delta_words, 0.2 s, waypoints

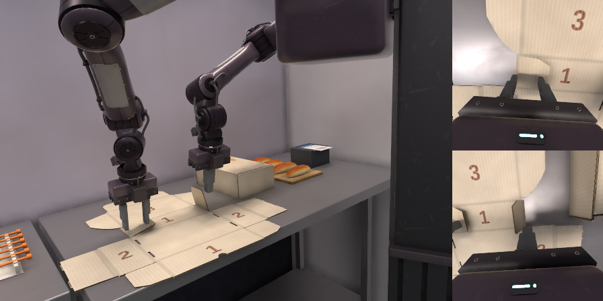R -71 294 932, -12 98 17, 81 0 59, 0. L -257 338 823, -9 99 14, 81 -1 58, 44. Base. Camera 367, -1 20 98, 100 7 0

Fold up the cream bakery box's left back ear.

R right 53 down 3 near 10 tipnear 4 tipright 3 L left 21 up 34 near 13 tipleft 1 B500500500
